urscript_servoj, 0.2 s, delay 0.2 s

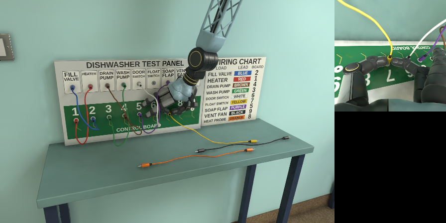R joints 11 56 10 108 -6 -13 -76, 806 5 109, 50 11 -86, 20 95 23, 7, tips 0 -18 158, 30 113 166, 0 12 160, -30 112 167. Torso joints 705. Camera 117 626 450, 70 -62 -34, -66 -75 3
servoj([0.1868, 0.9711, 0.1790, 1.8883, -0.1052, -0.2218, -1.3234])
rq_move(243)
set_thumb([0.000, -0.018, 0.158])
set_index([0.030, 0.113, 0.166])
set_middle([0.000, 0.012, 0.160])
set_ring([-0.030, 0.112, 0.167])
set_torso([0.705])

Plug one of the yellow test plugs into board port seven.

servoj([0.1509, 0.9815, 0.1509, 1.9369, -0.0735, -0.3231, -1.3161])
rq_move(255)
set_thumb([0.000, 0.000, 0.148])
set_index([0.030, 0.114, 0.166])
set_middle([0.000, -0.014, 0.143])
set_ring([-0.030, 0.114, 0.165])
